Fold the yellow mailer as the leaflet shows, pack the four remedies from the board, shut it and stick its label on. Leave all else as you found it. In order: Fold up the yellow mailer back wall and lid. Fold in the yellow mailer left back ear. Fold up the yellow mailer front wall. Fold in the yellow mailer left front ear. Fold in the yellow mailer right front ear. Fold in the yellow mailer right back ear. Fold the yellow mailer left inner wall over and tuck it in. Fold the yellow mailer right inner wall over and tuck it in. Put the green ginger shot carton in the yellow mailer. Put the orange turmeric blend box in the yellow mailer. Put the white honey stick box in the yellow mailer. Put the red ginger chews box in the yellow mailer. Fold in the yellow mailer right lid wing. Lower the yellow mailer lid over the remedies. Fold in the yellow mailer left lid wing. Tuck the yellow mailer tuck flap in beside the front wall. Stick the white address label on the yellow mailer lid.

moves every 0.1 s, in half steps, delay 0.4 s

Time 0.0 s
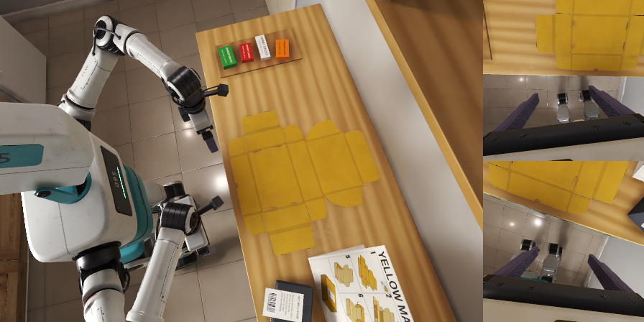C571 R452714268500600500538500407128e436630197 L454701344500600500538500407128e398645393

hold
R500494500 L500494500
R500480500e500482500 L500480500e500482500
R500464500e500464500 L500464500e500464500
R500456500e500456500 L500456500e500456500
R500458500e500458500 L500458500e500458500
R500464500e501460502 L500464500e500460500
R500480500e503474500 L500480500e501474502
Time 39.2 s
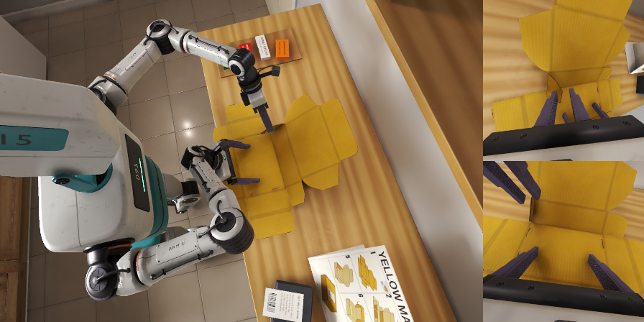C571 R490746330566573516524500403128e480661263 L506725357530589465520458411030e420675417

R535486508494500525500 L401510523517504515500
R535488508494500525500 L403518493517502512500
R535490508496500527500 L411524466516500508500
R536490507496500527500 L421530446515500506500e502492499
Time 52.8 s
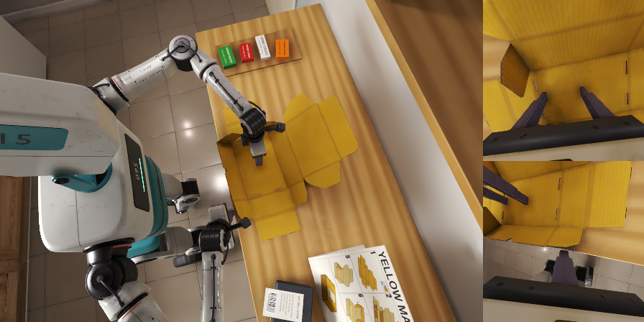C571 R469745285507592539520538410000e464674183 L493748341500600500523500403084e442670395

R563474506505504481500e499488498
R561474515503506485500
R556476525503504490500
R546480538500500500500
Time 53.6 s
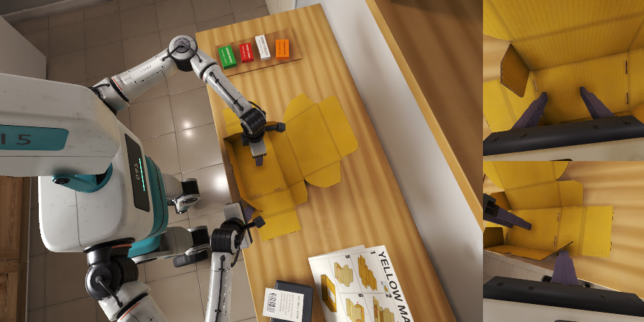C571 R488737287521588542525537411000e464671183 L493748341501600500523500403084e442670396

R473508552495494517500
R467516539497494515500
R466520527499494511500
R471520515499496508500
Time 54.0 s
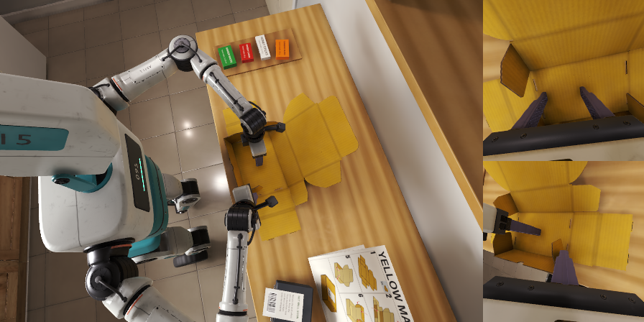C571 R490735299510591540525537411000e473670196 L493748341501600500523500403084e442670395

R474514506498498507500
R481484495495498504500
R483452485490498500500
R476442470482498499500
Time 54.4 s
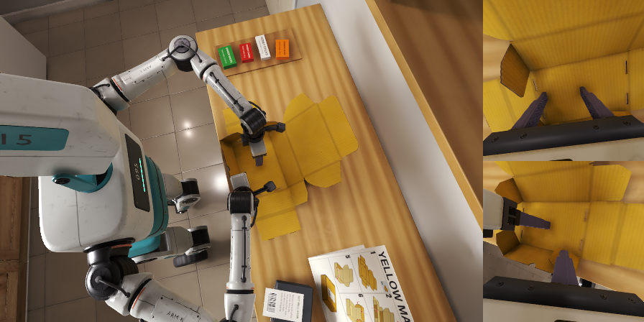C571 R484738306500592538525537411000e479670206 L493748341501600500523500403084e442670395

R466450458473498498500
R481482454469500497500
R506512459469500494500e507472528
R536518481479500496500e508488529
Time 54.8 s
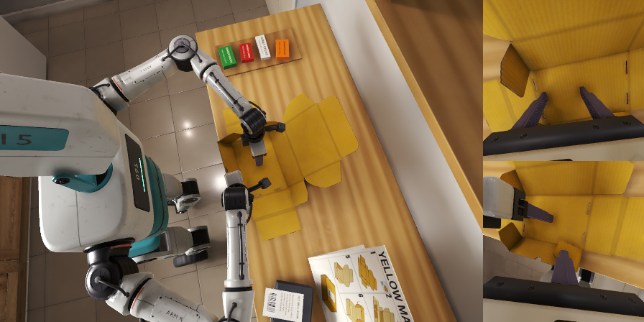C571 R478732305497594533525533409000e479668207 L493748341501600500523500403084e442670395

R558506505e507498518
R572496509501500502500e502502506
R581490505507500502500
R589482490511500504500
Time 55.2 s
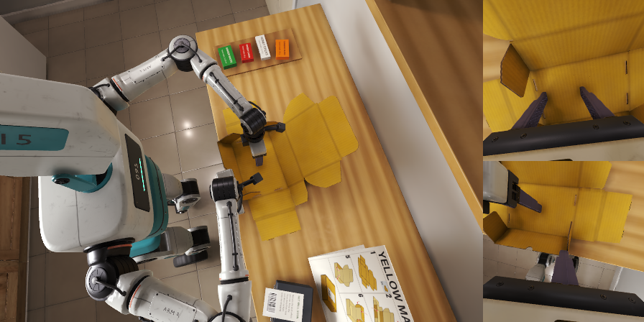C571 R476730296500599512527512404000e480660212 L493748341501600500523500403084e442670395

R594482474514500504500
R597494464514500504500
R598506460509500505500
R601514463509500505500
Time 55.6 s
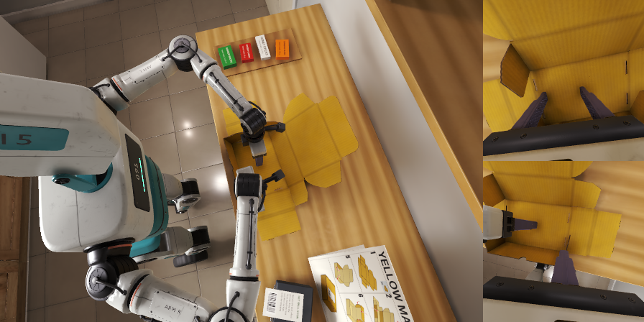C571 R491727297499599514526514405000e481660214 L493748341501600500523500403084e442670395

R602522470508500504500e508514517
R598536485504498502500
R596548505503498500500
R590558520503500500500
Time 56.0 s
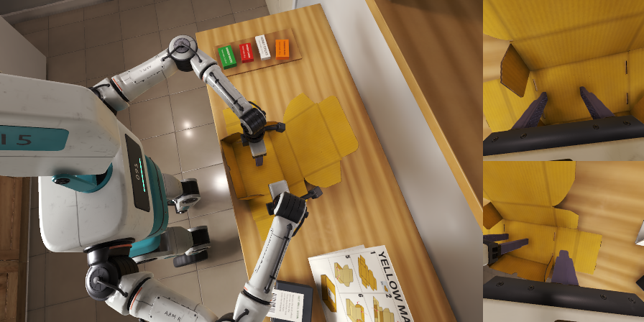C571 R512726289494597523526524406000e479664208 L493748341501600500523500403084e442670396

R581562530
R550552547
R517538560500500497500
R491522553
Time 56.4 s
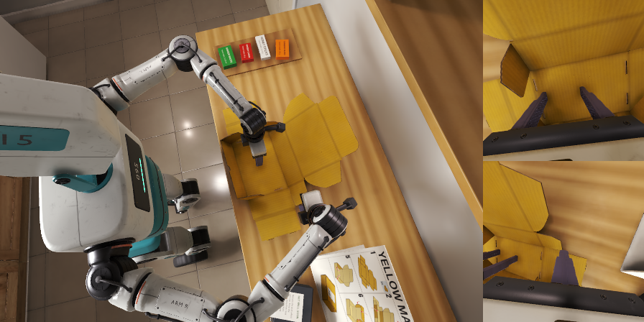C571 R533735287491596527526529408000e482669217 L493748341501600500523500403084e442670395

R473510534502502496500
R462494507505502496500e498490440
R447484488506500501500e491480418
R436482484506500501500e489484419 L500518500500502500500
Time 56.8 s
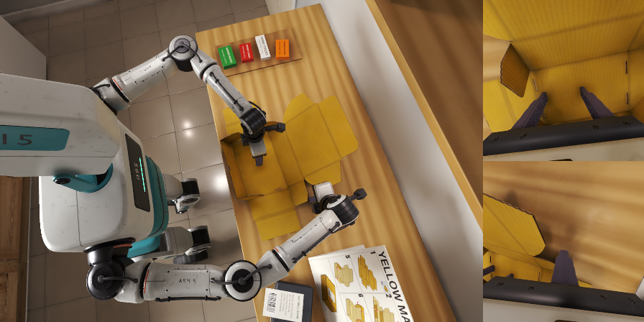C571 R542744295491596528526529408000e485675236 L493748341501600500523500403084e442670395

R440472489506500501500
R444468504509502498500
R444476519510502497500
R454484539512502496500
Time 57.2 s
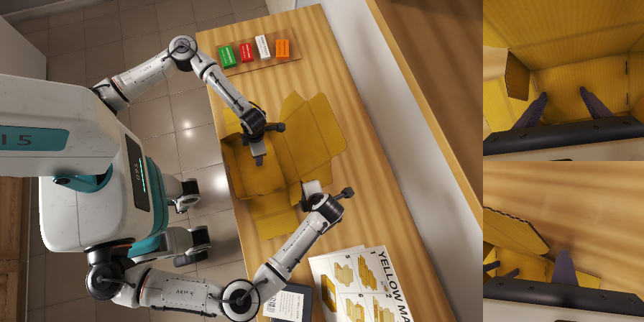C571 R532742297493595531525532409000e484673225 L493748341501600500523500403084e442670396

R467488552510502497500
R482494538507502499500
R494498515
hold
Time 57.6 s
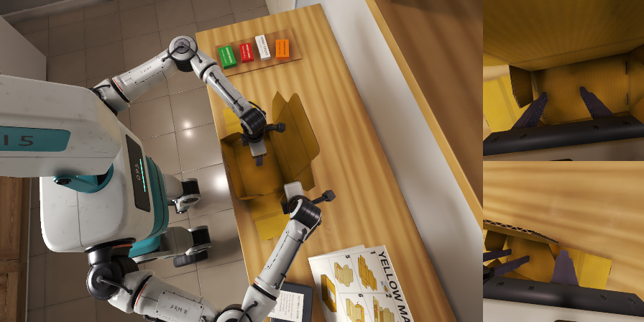C571 R520736299497593537525537410000e481671212 L493748341500600500523500403084e442670396

hold
R501506530502502496500
R501512556505504491500
R506522559505504491500
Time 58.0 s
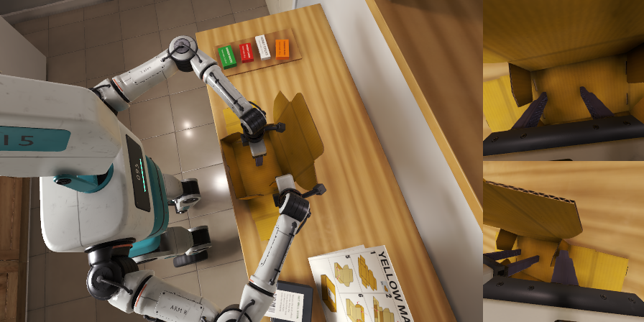C571 R516735305499591541524540412000e481672211 L493748341500600500523500403084e442670395

R516526546504504492500
R519526531503502495500
R521524519503502495500
R513516510
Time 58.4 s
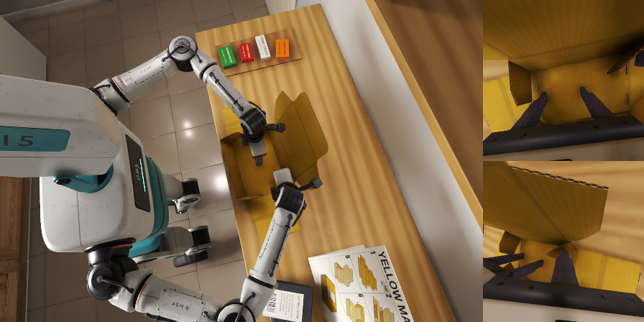C571 R516736312504590543524541412000e482672214 L493748341501600500523500403084e442670396

hold
hold
R503502500
R502496499500500500540
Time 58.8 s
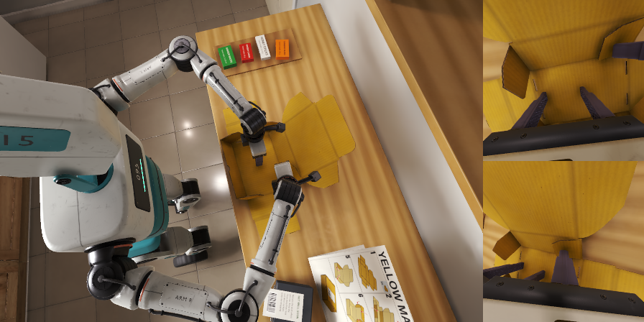C571 R520741318508589545524542413000e483675220 L493748341500600500523500403084e442670395

R499468493500500500540
R496434483500500500540e495464481
R489420473499496498540e493456475
R485424468497488500540e490466472
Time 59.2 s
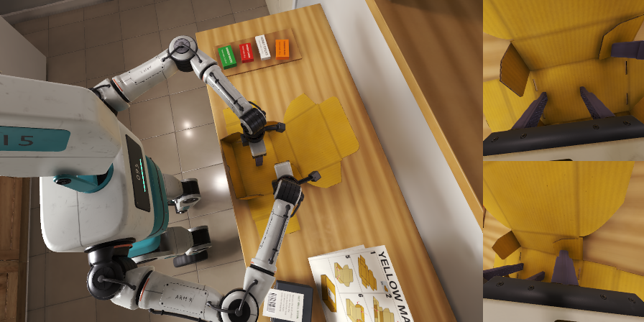C571 R520741319509589545524542413000e483675220 L493748341501600500523500403084e442670395

R488448476494476499540e494480487
R493474485493468498540e502484509
R494492492492464496540e504494515
R496494495492462496540
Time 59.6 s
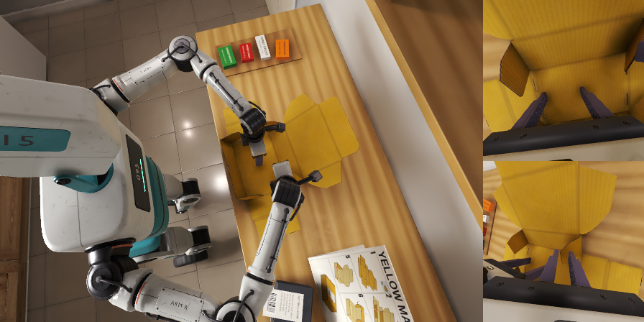C571 R518727314509589545527541413036e482669216 L493748341501600500523500403084e442670395

R496496495490462497524
R496498495490462497500
R498498497492464496500
R498500497492464496500
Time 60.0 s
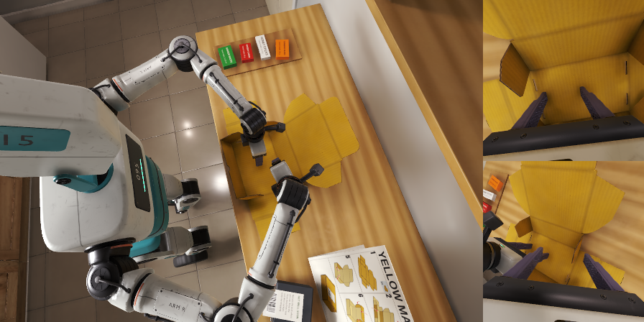C571 R516721311500591541548536420115e482666215 L493748341500600500523500403084e442670395

R499500496492464496500
R499500496492464496500
R499500496491464495500
R499502496491462495500
